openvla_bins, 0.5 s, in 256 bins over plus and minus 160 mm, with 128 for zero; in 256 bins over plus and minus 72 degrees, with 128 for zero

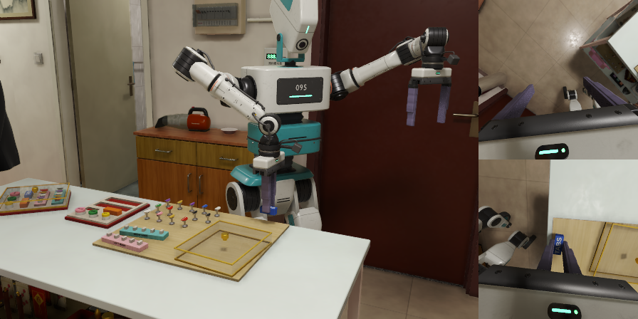R 90 147 1341, 0 97 25, -49 21 -85, 20. L 604 -126 1401, 0 97 25, -90 11 -43, 128. Base. Camera 538, 0 -97 -25

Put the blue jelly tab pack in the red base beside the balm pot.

44 89 131 128 182 142 38 128 128 128 128 128 128 255 128 128 128
